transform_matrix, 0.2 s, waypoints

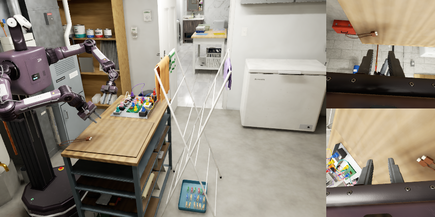R 561 -83 165, 29 48 -83, -53 -64 -56, 29. L 530 110 194, -7 -70 -71, 100 -9 0, 29. Base. Camera 1297 -1257 848, -22 87 -43, 97 23 -4
right matrix: 0.797 -0.527 0.294 0.561 -0.601 -0.642 0.476 -0.083 -0.062 -0.556 -0.829 0.165; gripper: 0.029
left matrix: 0.062 0.996 -0.068 0.530 0.711 -0.092 -0.697 0.110 -0.700 -0.005 -0.714 0.194; gripper: 0.029
base: 0.000 0.000 0.000

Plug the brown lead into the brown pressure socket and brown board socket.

right matrix: 0.623 -0.716 0.314 0.551 -0.763 -0.470 0.442 -0.082 -0.169 -0.515 -0.840 0.158
left matrix: 0.062 0.996 -0.067 0.530 0.711 -0.092 -0.697 0.110 -0.700 -0.005 -0.714 0.194
